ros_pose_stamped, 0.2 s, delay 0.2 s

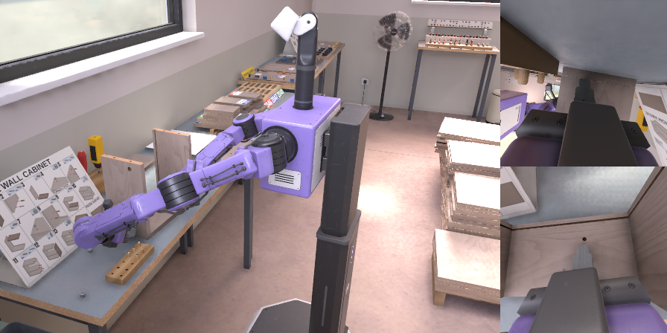R 531 151 836, 68 6 -73, 8 -100 0, 0. L 506 365 836, -2 -87 -50, 100 -2 0, 0. Base. Camera -360 1352 1663, 37 -83 -42, -91 -41 1
right_pose: {position: {x: 0.5313, y: 0.1509, z: 0.8362}, orientation: {x: -0.928, y: -0.038, z: -0.370, w: 0.017}}
right_gripper: {position: 0.0000}
left_pose: {position: {x: 0.5055, y: 0.3652, z: 0.8361}, orientation: {x: 0.617, y: 0.608, z: -0.357, w: 0.349}}
left_gripper: {position: 0.0000}
base: {forward: 0.0000, left: 0.0000, turn_left: 0.000}

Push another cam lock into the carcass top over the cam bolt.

right_pose: {position: {x: 0.5318, y: 0.1501, z: 0.8252}, orientation: {x: -0.932, y: -0.038, z: -0.359, w: 0.015}}
left_pose: {position: {x: 0.5072, y: 0.3528, z: 0.8352}, orientation: {x: 0.617, y: 0.608, z: -0.359, w: 0.348}}
